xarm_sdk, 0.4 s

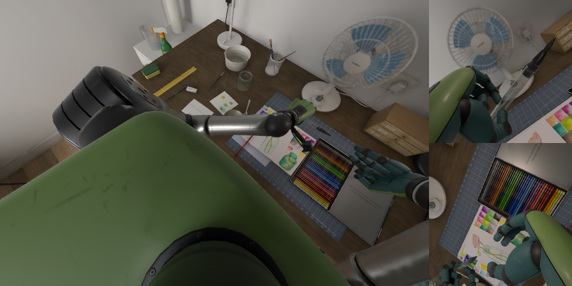R 484 -136 277, 28 86 -42, 29 -49 -82, 33, tips 15 23 124, 24 71 126, 6 71 125, -10 40 66, -22 39 60. L 544 47 178, 48 -6 -88, -88 4 -48, 3, tips 18 -33 107, 18 -58 108, 6 -44 63, -10 -43 56, -22 -42 51. Camera 86 43 675, 23 28 -93, 76 -65 0
right.set_servo_cartesian([483.9, -136.0, 277.4, -117.1, -22.8, -7.0])
right.set_gripper_position(296)
right.move_thumb(14.5, 22.8, 124.5)
right.move_index(23.5, 71.1, 125.5)
right.move_middle(6.0, 71.4, 125.3)
right.move_ring(-10.0, 40.3, 66.1)
right.move_little(-21.7, 39.0, 60.0)
left.set_servo_cartesian([543.8, 47.5, 177.6, -151.3, -1.7, -93.8])
left.set_gripper_position(26)
left.move_thumb(17.9, -33.1, 106.7)
left.move_index(18.3, -57.7, 108.0)
left.move_middle(6.4, -44.5, 63.2)
left.move_ring(-10.0, -42.9, 55.9)
left.move_little(-21.9, -42.1, 51.0)

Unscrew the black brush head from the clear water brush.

right.set_servo_cartesian([493.5, -105.5, 261.3, -117.1, -22.8, -6.9])
right.set_gripper_position(297)
right.move_thumb(14.6, 22.5, 124.5)
right.move_index(23.5, 71.2, 125.8)
right.move_middle(5.9, 71.6, 125.3)
right.move_little(-21.5, 39.0, 60.1)
left.set_servo_cartesian([547.0, 45.8, 177.2, -150.3, -2.9, -96.5])
left.set_gripper_position(0)
left.move_thumb(18.0, -43.2, 101.3)
left.move_index(20.3, -47.0, 102.0)
left.move_ring(-10.1, -43.0, 55.5)
left.move_little(-21.5, -42.1, 51.1)
